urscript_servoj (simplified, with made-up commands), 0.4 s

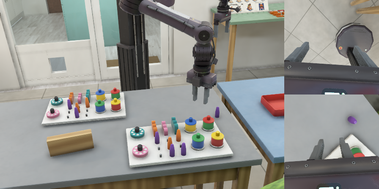R joints 80 35 -107 69 -66 0 29, 549 -253 85, -1 0 -100, 100 10 -1, 38. L joints -7 104 -21 134 -59 -9 130, 283 349 173, 1 0 -100, 0 -100 0, 110. Torso joints 818. Base. Camera 1132 -1156 686, -63 61 -47, 72 69 -5
right: servoj([1.3914, 0.6191, -1.8644, 1.1984, -1.1499, 0.0041, 0.5050])
right: rq_move(167)
left: servoj([-0.1160, 1.8171, -0.3733, 2.3424, -1.0349, -0.1511, 2.2679])
left: rq_move(0)
set_torso([0.818])
set_base([0.000, 0.000, 0.0000])

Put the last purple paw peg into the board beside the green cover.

right: servoj([1.3534, 0.3127, -1.8886, 0.7621, -1.1507, 0.1189, 0.4215])
left: servoj([-0.1137, 1.8206, -0.3774, 2.3454, -1.0312, -0.1502, 2.2695])
set_base([0.000, 0.000, 0.0001])
